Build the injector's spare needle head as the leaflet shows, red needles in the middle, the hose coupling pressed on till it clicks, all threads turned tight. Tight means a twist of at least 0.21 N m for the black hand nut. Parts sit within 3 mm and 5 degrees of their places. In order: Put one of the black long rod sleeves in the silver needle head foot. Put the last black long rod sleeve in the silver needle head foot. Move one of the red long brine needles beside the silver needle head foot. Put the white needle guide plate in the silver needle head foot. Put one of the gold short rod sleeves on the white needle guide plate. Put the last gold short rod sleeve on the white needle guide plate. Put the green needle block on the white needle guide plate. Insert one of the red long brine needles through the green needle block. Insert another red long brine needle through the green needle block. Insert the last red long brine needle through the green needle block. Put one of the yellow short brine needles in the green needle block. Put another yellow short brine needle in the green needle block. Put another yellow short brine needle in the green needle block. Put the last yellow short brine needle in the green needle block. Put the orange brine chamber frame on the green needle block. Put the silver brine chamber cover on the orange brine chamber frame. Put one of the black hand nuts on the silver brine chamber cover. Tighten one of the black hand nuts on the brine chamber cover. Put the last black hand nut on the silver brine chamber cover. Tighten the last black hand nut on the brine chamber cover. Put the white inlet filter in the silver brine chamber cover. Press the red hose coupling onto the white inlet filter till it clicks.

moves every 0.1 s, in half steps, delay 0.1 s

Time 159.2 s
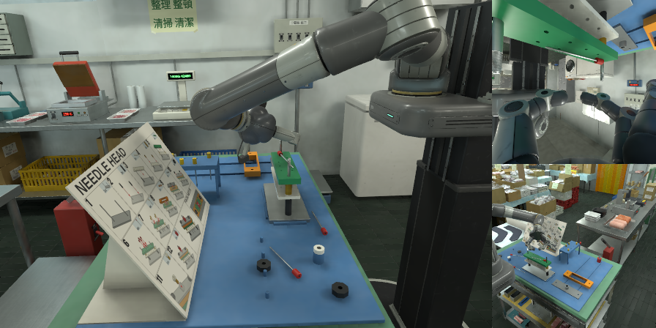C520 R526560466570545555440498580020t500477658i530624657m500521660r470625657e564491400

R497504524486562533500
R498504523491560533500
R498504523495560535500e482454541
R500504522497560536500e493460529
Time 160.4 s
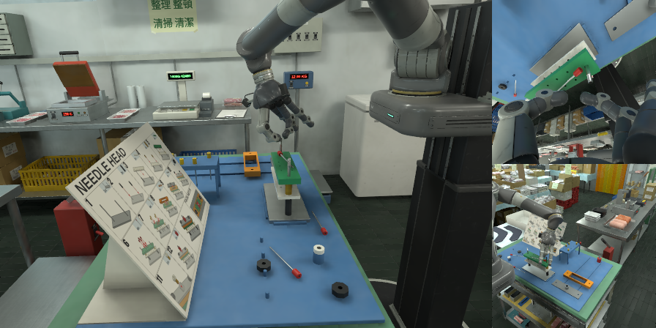C520 R525565478524595481569497572020t500477658i530624657m500521660r470625657e560466414

R501506512528554517500e549524448
R499506510523546513500e543530452
R500506507518536509500
R501504504513524506500
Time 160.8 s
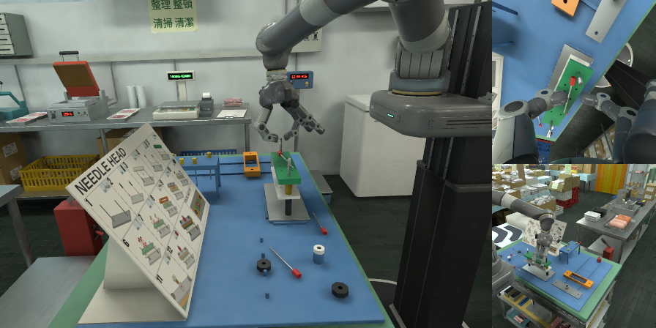C520 R524567480505600494593497537020t500477658i530624657m500521660r470625657e570469404

R499502503509512503500
hold
hold
R501500502500500500500
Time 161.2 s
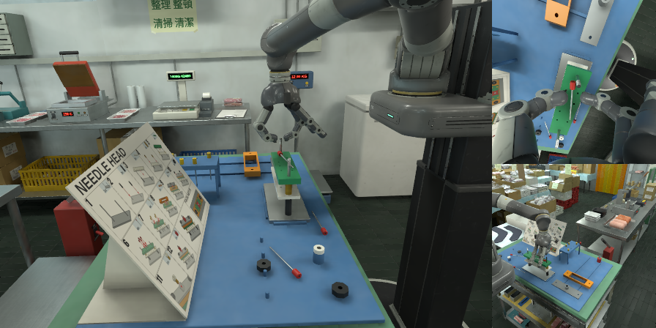C520 R524567481502600500597498526020t500477658i530624657m500521660r470625657e574472400

hold
hold
hold
hold
R500510500500502500500
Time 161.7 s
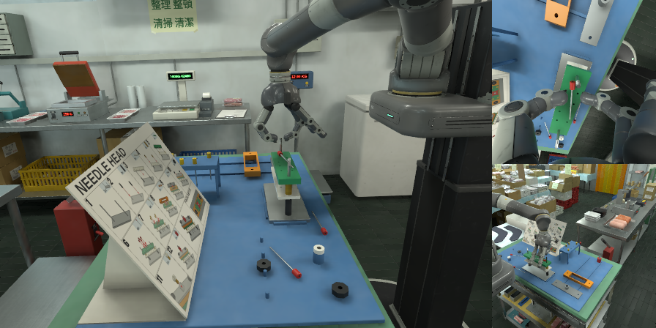C520 R524567481502600501597498526020t500477658i530624657m500521660r470625657e574472400

R501520497
R501532497500504500500
R501538497500504500500
R500536500
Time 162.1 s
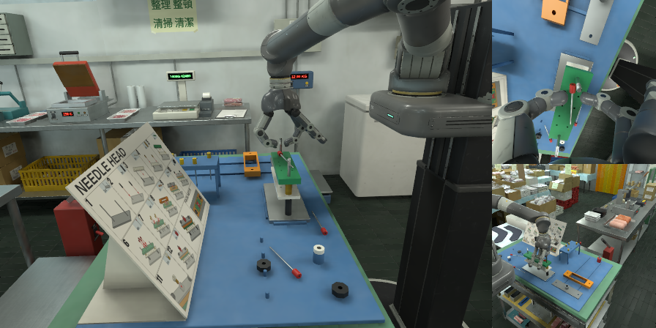C520 R524573481502600500597498524020t500477658i530624657m500521660r470625657e573474400

R500530500
R500522500
R500512500
R500506500
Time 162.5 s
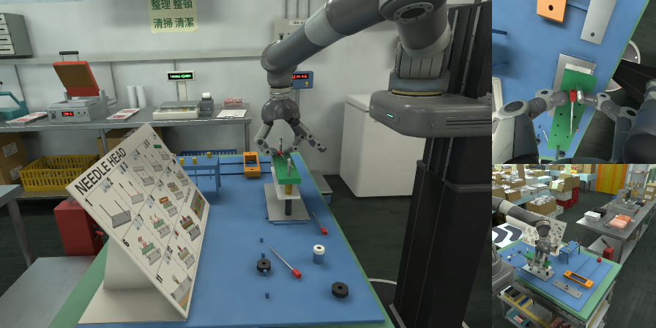C520 R524579481502600500597498523020t500477658i530624657m500521660r470625657e570477400

hold
hold
Rt500505500m500495500
hold
hold
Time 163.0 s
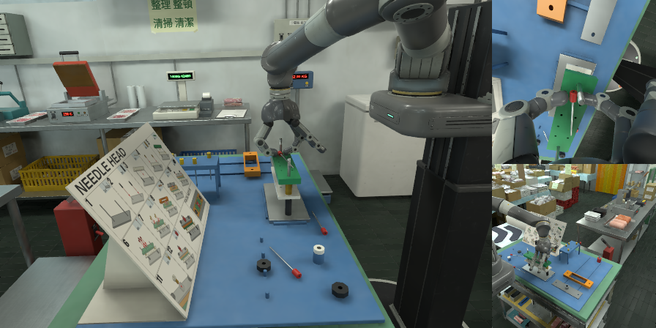C520 R524579481501600500597499523016t500479657i530624657m500518660r470625657e570477400

Rt500503501m500495501
Rt500503501
Rt500498501m500499500
Rt500500499i500498502m500498498r500498501
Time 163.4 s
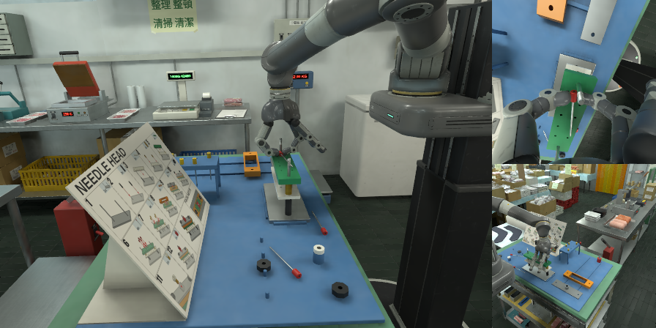C520 R524579481501600501597499523009t500483658i530624657m500515661r470625657e570477400

Rt500502498i500493506m500495496r500494505
Ri500493506r500493506
Rt500503499i500492506m500494498r500492506
Rt500503499i500492506r500492506
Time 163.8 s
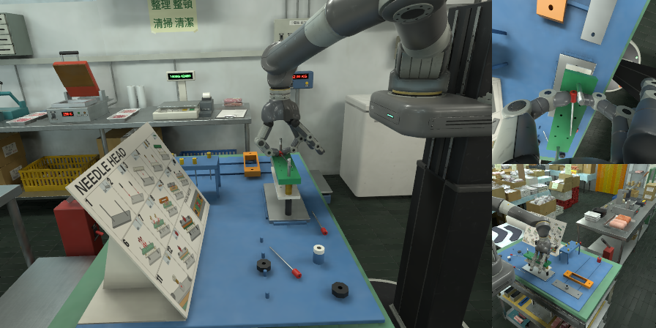C520 R524579481501600500597498523008t500483657i530618662m500514659r470619662e570477400

Ri500492506r500492506
Rt500504499i500492505r500492505
Ri500492505r500492505
Ri500492505r500492505e499476510
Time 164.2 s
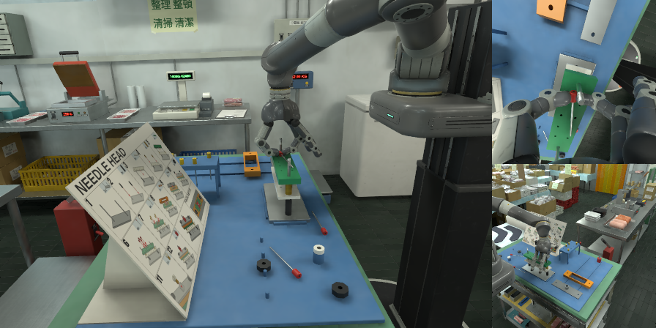C520 R524579481502600500597498523007t500483657i530608669m500513659r470608669e570477400

Ri500492505r500492505e499458520
Re498454523
R500500500500502500500e500456522
Re499458524
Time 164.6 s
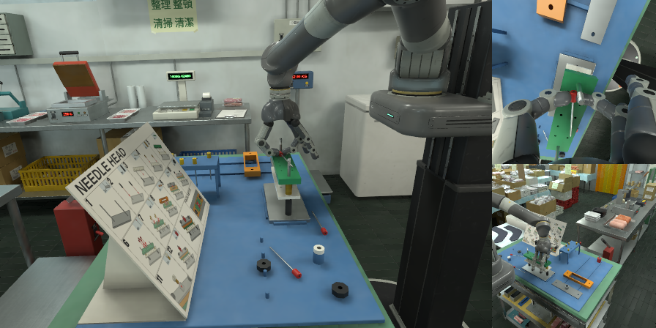C520 R524579481502600500597498523007t500483657i530600675m500513660r470600674e570470404

Re501464523
R500498500
R500488500
R499472498504500499500
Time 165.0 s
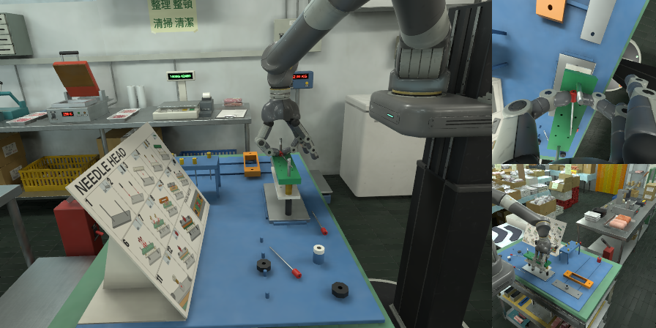C520 R524579481502600500597498522007t500483657i530599675m500513660r470599675e570463408

R501456497511502502500
R502450492527504504500
R501448487541508507500
R499448481552510509500
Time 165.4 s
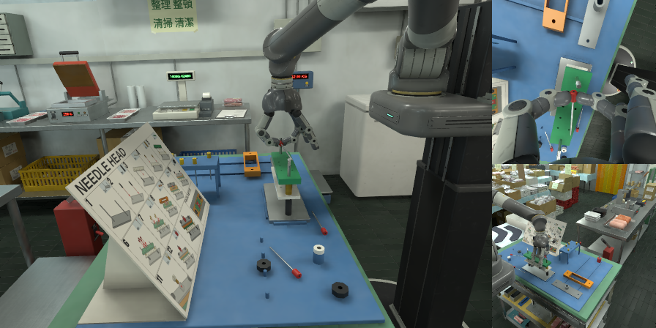C520 R524569480500599514598498520007t500483657i530599675m500513660r470599675e580462402

R499448481560510510500e625610414
R499448481563510511500e615634428
R498448479564510510500e599648446
R496454476567512506500
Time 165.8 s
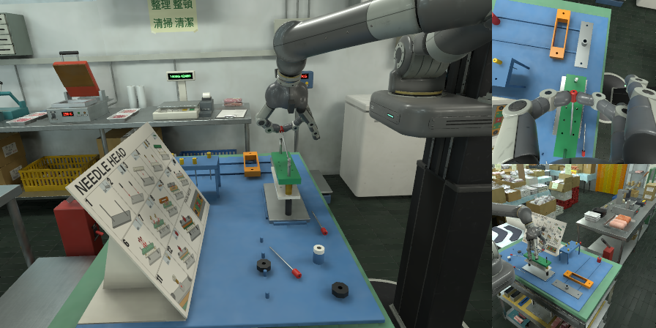C520 R524557477495584554599499511007t500483657i530599675m500513660r470599675e606483385

R496464472568512505500
R493476464567512503500
R493486457567512503500
R493496454563512501500e503608512
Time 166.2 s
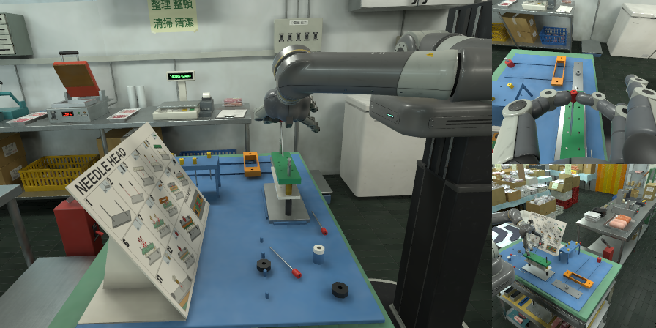C520 R523548470498548588600500502007t500483657i530599675m500513660r470599675e618513380

R493504454557510498500e491588516
R496506462547508498500e483562514
R497508471538508499500e479532509
R497506481526506499500e478508503
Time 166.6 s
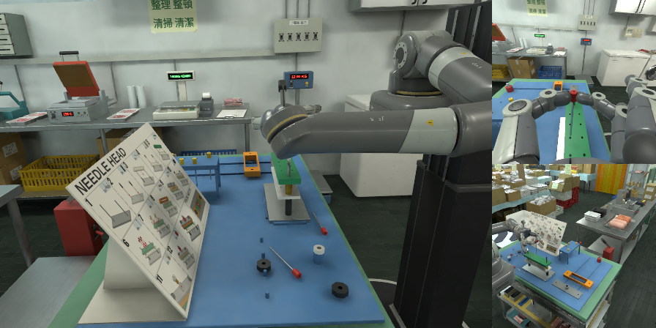C520 R522548461504511599600500496007t500483657i530599675m500513660r470599675e618532383

R497504488516504499500e481500501
Re493498500
hold
R501500502500500500500
